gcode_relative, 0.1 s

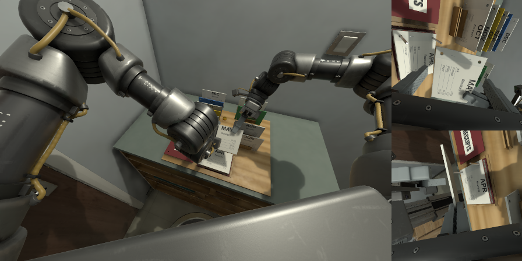R 430 -234 192, -43 59 -68, 62 -36 -70, 3. L 415 -140 186, 54 -47 -70, 61 -35 71, 110. Base. Camera 125 -14 611, 62 -11 -78, -18 -98 0

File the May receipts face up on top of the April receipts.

T1 G91 G1 X0.0 Y0.0 Z0.0 A0.0 B0.0 C0.0 S0.2
